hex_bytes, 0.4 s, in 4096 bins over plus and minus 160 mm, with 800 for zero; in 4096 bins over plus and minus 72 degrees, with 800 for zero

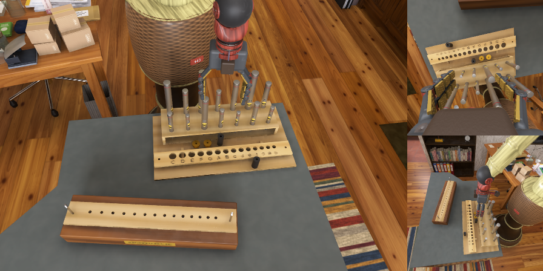R 69 617 589, 0 100 1, -100 -1 4, 103. Camera 860, 2 81 59, 100 -2 0

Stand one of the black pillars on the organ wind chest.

88A7C2D087F57FD8E5A98
